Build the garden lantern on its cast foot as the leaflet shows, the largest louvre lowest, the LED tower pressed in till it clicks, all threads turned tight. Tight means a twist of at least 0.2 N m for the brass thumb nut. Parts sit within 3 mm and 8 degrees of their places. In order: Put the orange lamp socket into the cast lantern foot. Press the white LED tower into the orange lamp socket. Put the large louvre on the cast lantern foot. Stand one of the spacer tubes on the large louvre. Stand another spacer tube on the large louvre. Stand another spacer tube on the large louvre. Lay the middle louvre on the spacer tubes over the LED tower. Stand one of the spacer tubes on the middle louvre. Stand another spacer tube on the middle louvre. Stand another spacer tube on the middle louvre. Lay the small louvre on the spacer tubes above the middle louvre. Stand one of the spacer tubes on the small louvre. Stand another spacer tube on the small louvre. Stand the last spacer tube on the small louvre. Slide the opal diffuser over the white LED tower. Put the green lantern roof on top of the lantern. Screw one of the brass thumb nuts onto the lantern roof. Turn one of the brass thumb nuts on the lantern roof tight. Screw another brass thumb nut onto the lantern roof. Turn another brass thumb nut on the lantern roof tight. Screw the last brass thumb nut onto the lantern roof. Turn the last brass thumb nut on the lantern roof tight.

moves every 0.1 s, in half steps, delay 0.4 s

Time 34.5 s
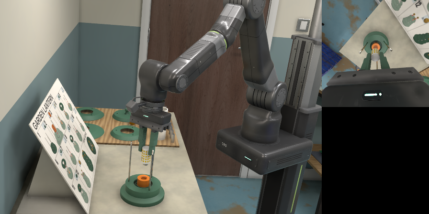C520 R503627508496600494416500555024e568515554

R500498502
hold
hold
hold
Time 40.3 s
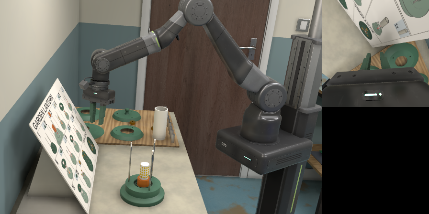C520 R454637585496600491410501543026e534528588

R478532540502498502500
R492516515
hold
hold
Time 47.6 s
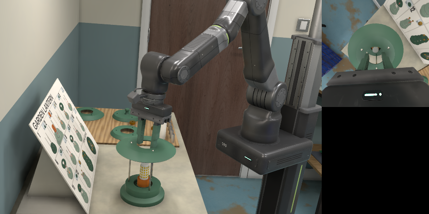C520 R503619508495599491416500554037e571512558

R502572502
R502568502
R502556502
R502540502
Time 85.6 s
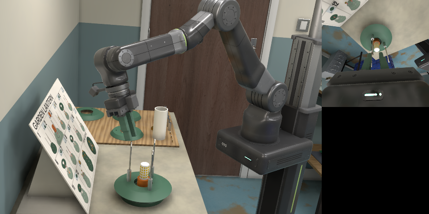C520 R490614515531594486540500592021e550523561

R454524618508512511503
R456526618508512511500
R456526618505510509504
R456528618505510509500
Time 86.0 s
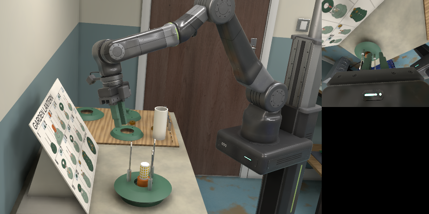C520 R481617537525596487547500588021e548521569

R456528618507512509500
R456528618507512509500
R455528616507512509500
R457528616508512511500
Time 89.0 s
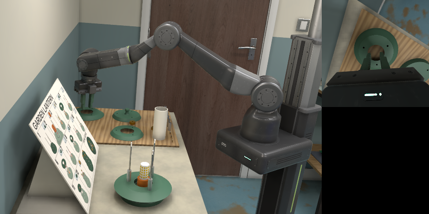C520 R433651658494599508579500562025e517556622

hold
R502510500
R504524501500502500500
R504526501
R502518502500500502513
hold
R504500499500500500500
hold
R502498500
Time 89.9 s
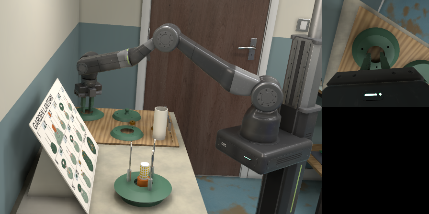C520 R434655659494600508579500561025e516559622

hold
hold
hold
R510476484500494500509
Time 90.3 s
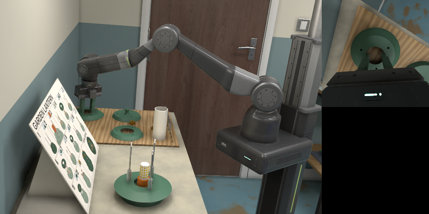C520 R434656659494599508579500561036e516559622

R519456463500486500500
R533446428500474500500
R548452402500464500500
R553452387500458500500
R555452384500458500500
R555454384500458500500
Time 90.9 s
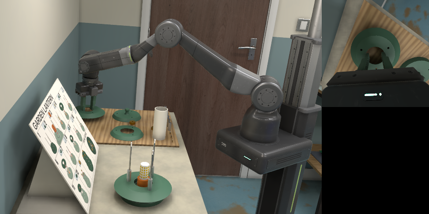C520 R436651653493599508574500567036e517554620

R555454384500458500500
R555454384500458498500
R555452384500460498500
R553454385498460500500
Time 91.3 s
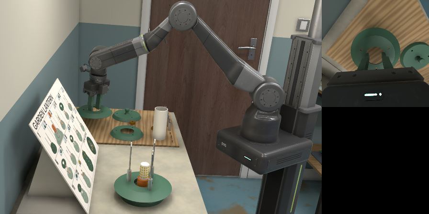C520 R447641629491599505550500586036e527535608

R553454385498458500500
R555454384500458500500
R555456384500458498500
R555458384500458498500
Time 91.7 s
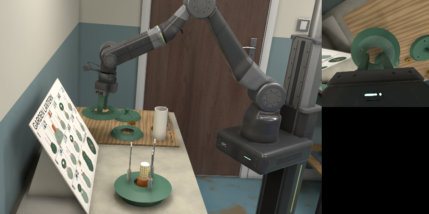C520 R459632604490599503521500598036e539522596

R555458384500458500500
R555458384498458500500
R555460382498458500500
R555462382500458498500
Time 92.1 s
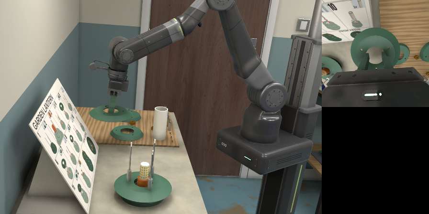C520 R470622579490599499489500599036e552513586

R557464382500458498500
R557468382498460500500
R557474382498460500500
R556482380500458500500
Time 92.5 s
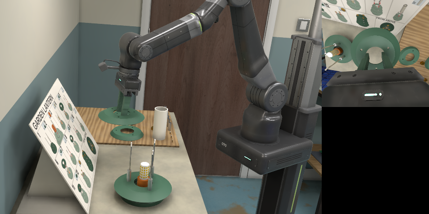C520 R482614553490599496458500591036e563508578

R555492384500458500500
R546512402498464498500
R536532430498472498500
R519544463500484500500
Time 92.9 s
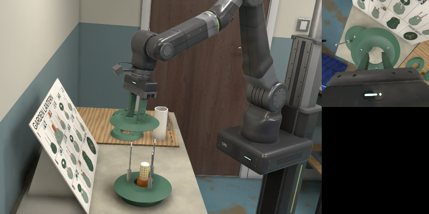C520 R494608527492599493432500574036e571506570

R507544491500494500500
R500526502
hold
hold
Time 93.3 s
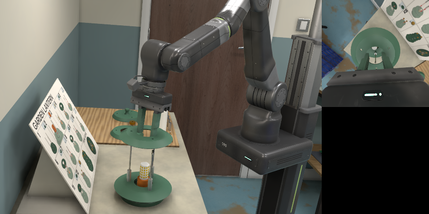C520 R503612508494599492416500555037e573509561

hold
hold
R501498504
R499498504
hold
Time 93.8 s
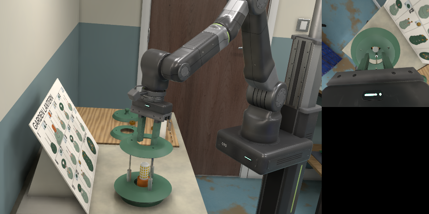C520 R503617508495599491416500554037e572511558

hold
hold
hold
hold
hold
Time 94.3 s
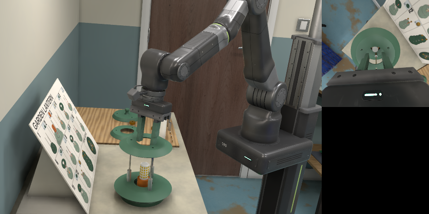C520 R503617508495599491416500554037e571511558

hold
R503502504
R503506504
R502508502
R502506502
R502502502
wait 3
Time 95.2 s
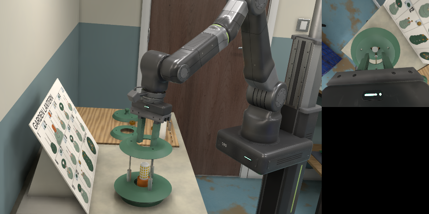C520 R503619508495599491416500554037e571512558

R500518502
R500540502
R502554502
R502558502
R502562502
R500560502
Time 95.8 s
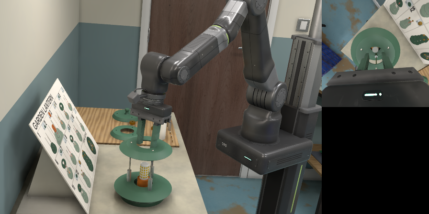C520 R503621508494599491416500554037e571512557

R500546502
R502530502
R502514502
hold
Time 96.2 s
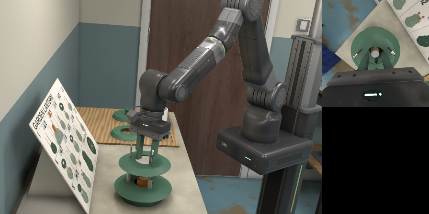C520 R503634508495600492416500554037e566517553

hold
R500498502500500500494
hold
hold
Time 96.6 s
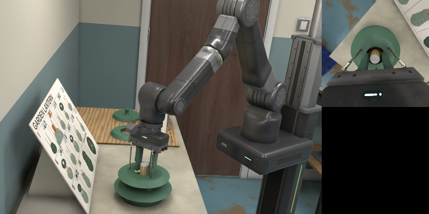C520 R503642508495599491416500554037e564520550

hold
hold
hold
R502476502
R502450502
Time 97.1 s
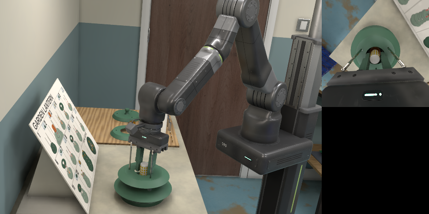C520 R503642508495599492416500554031e564520550

R502424502
R502410502
R502404502
R505412507500504500500
R526440534500514500500
R548472563502522500500
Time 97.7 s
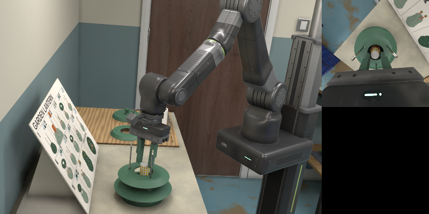C520 R503632508495599491416500554031e567516554

R560494590502528498500
R559504604502532498500
R554512615502536498500
R548516616502536498497
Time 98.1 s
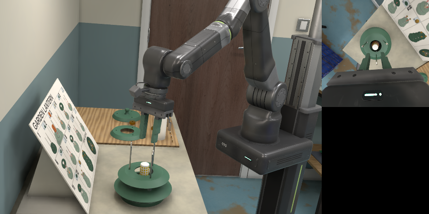C520 R505615511494599492418500558031e574508561

R544518617504534497500
R541520619504534497500
R535522620502534498500
R529524621502534498500
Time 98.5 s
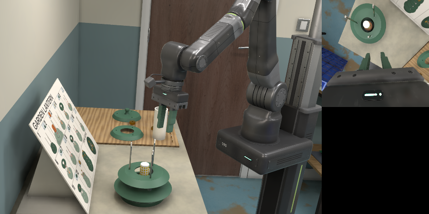C520 R518615533493600494434500575031e584500574

R525526620501534496500
R521528620501534496500
R517528621504534497500
R513530621504536497497
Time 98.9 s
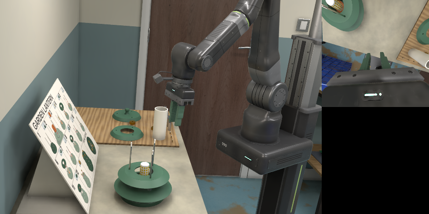C520 R526620558494600497456501590028e590496585

R506532620502536498500
R500534619502534498500
R494536618502534498500
R490538617502534498500
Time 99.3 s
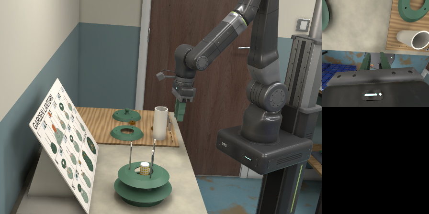C520 R531626584496600498480501598028e590495593

R481544614502534498500
R477548603502532498500
R479550572502524498500
R486546539502516498500
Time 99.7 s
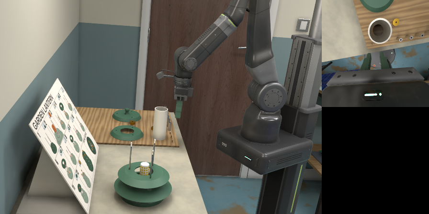C520 R531633610498600499507501600025e581497600

R492528513
R498510502
hold
hold
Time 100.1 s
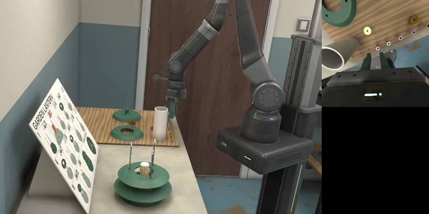C520 R528643631500600499529501596025e566503610

hold
hold
R502498498
R501500496
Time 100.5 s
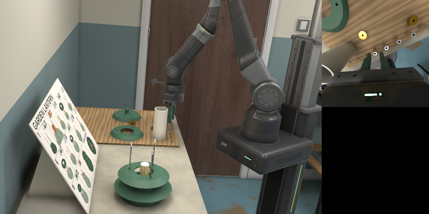C520 R526647633500600499532501595025e561506611

hold
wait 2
R502516500
R502532500
R502534500
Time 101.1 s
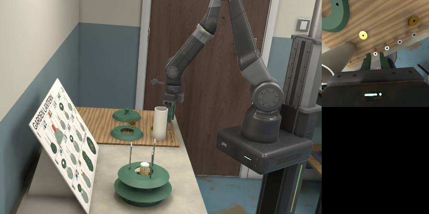C520 R526647633500600499532500595025e561506611

R502526498
R502514498
hold
R502500500
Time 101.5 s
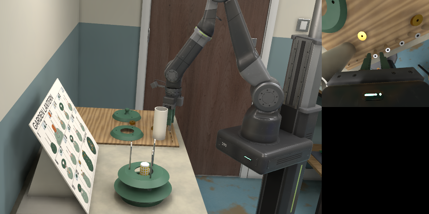C520 R526652633500600499532500595025e558508612

R502500500502500500482
hold
hold
hold
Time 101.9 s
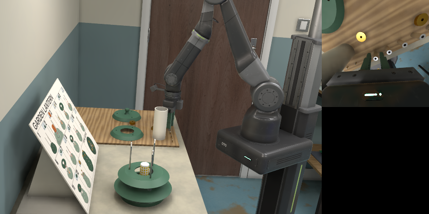C520 R526655633500600499532500595025e554510612

hold
hold
R502498500500500502495
hold
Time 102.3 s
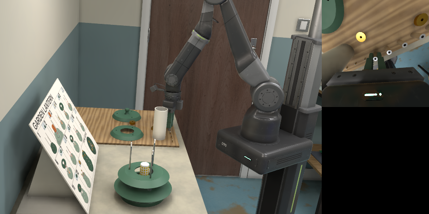C520 R526655633501600500532500595011e554510612

hold
hold
R502470498
R505442491500498500500
R522440460500492500500
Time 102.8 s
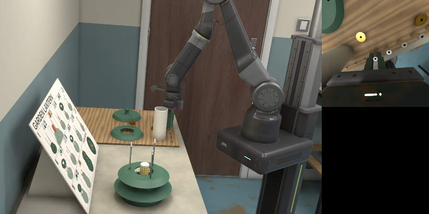C520 R526655633500600500532500595011e554510612

R537456425500484498500
R539462401500478500500
R534464390498476500500
R524462383498476500500
